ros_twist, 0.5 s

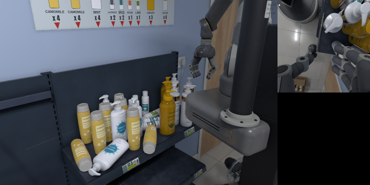R 510 -231 306, 3 1 -100, 92 40 3, 49, tips 0 -38 175, 30 34 178, 0 34 178, -30 34 178. Base. Camera -368 568 601, 86 -38 -33, -41 -91 -3

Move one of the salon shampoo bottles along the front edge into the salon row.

twist: {linear: {x: -0.011, y: 0.078, z: -0.018}, angular: {x: 0.02, y: -0.03, z: -0.61}}
gripper: {position: 0.051}
thumb: {thumb_x: 0.000, thumb_y: -0.014, thumb_z: 0.004}
index: {index_x: 0.000, index_y: 0.011, index_z: 0.002}
middle: {middle_x: 0.000, middle_y: 0.011, middle_z: 0.003}
ring: {ring_x: 0.000, ring_y: 0.011, ring_z: 0.002}
cmd_vel: {linear: {x: 0.000, y: 0.000}, angular: {z: 0.000}}
